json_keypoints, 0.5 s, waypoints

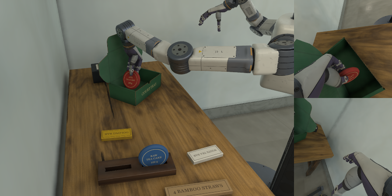R 492 -250 278, 17 0 -99, 99 -1 17, 96, tips 15 -12 123, 21 106 124, 4 106 125, -13 107 122, -28 104 102. L 690 236 118, -1 38 -93, -1 93 38, 11, tips 14 -32 125, 20 -58 126, 4 -58 125, -12 -58 121, -28 -55 109. Base. Camera 42 1093 607, 47 -72 -51, -84 -55 0
{"right": {"points": [472.0, -250.7, 396.4, 435.0, -250.1, 268.3, 549.4, -250.8, 287.9], "thumb": [15.0, -12.1, 123.0], "index": [21.1, 105.7, 124.2], "middle": [4.0, 106.4, 125.3], "ring": [-12.5, 106.8, 121.6], "little": [-28.1, 104.4, 102.2]}, "left": {"points": [690.9, 190.9, 229.3, 689.7, 250.6, 124.1, 690.0, 221.7, 112.3], "thumb": [14.3, -32.1, 125.2], "index": [20.5, -58.3, 126.1], "middle": [3.8, -58.5, 125.3], "ring": [-12.2, -57.9, 121.5], "little": [-28.0, -55.0, 108.9]}, "base": [0.0, 0.0, 0.000]}

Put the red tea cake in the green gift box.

{"right": {"points": [471.7, -250.4, 397.0, 434.7, -249.8, 268.9, 549.1, -250.6, 288.5], "thumb": [14.9, -12.0, 123.1], "index": [21.1, 105.6, 124.3], "middle": [3.9, 106.3, 125.3], "ring": [-12.6, 106.7, 121.6], "little": [-28.2, 104.3, 102.2]}, "left": {"points": [691.4, 195.3, 192.9, 690.1, 249.7, 85.5, 690.5, 231.2, 78.0], "thumb": [15.2, -32.1, 125.2], "index": [20.4, -57.3, 126.1], "middle": [3.8, -57.5, 125.4], "ring": [-12.6, -56.0, 120.8]}, "base": [-0.1, 0.1, 0.000]}
